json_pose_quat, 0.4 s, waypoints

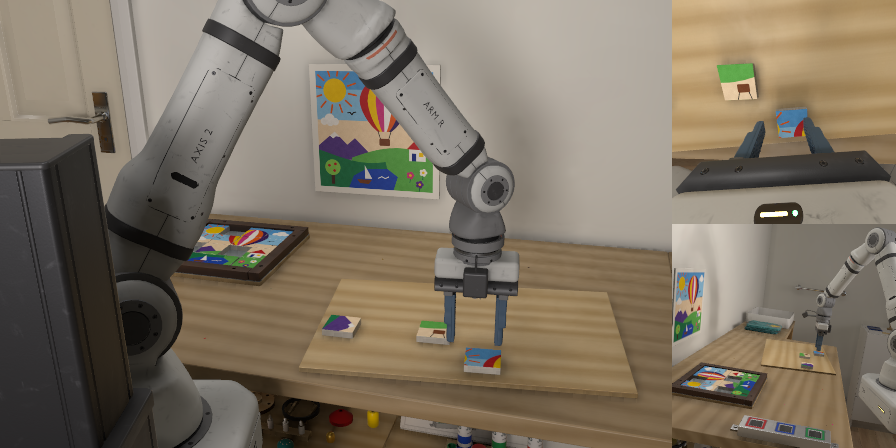R 265 -416 52, 1 0 -100, -14 -99 -1, 55. Base. Camera -669 -313 561, 94 9 -34, 8 -100 -4
{"arm": {"position": [0.265, -0.416, 0.052], "rotation": [0.003, -0.997, 0.072, -0.005], "gripper": 0.055}, "base": [0.000, 0.000, 0.000]}

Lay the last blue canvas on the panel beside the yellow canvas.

{"arm": {"position": [0.253, -0.427, 0.050], "rotation": [0.001, -0.997, 0.080, -0.002]}, "base": [0.000, 0.000, -0.001]}
